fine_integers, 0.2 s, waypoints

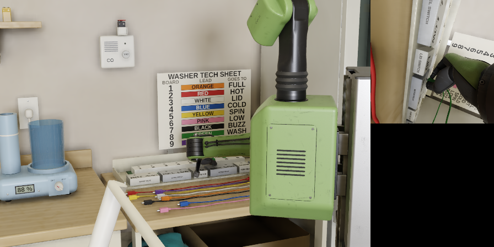R 351 -720 52, -54 -73 -42, 82 -58 -4, 5, tips 18 34 123, 16 64 125, 7 45 63, -10 43 56. Base. Camera 23 1054 542, 23 -96 -19, -97 -23 -1
35100,-71969,5158,20410,10904,-13334,492,1837,3442,12334,1562,6374,12510,684,4492,6290,-1009,4282,5589,0,0,0

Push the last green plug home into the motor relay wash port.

35110,-71958,5187,20413,10924,-13320,781,1637,3042,12434,1462,6374,12510,684,4392,6990,-1009,4182,6089,-8,0,-5
